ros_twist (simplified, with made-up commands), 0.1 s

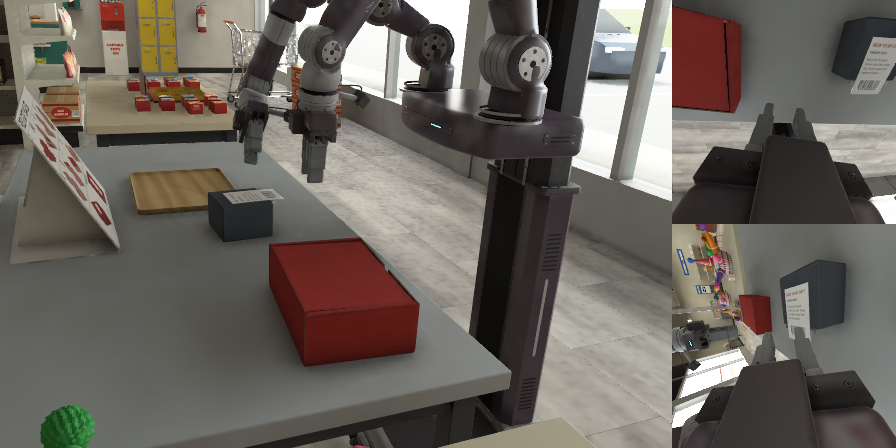R 510 -99 152, 15 84 -52, 16 -54 -83, 30. L 446 177 181, 1 -14 -99, 2 -99 14, 30. Base. Camera 719 1209 472, -28 -90 -34, -96 28 4

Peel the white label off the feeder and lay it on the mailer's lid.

right_twist: {linear: {x: -0.102, y: -0.009, z: -0.009}, angular: {x: 0.09, y: 0.46, z: 0.34}}
right_gripper: {position: 0.030}
left_twist: {linear: {x: 0.000, y: 0.000, z: 0.000}, angular: {x: 0.00, y: 0.00, z: 0.00}}
left_gripper: {position: 0.030}
cmd_vel: {linear: {x: 0.000, y: 0.000}, angular: {z: 0.00}}
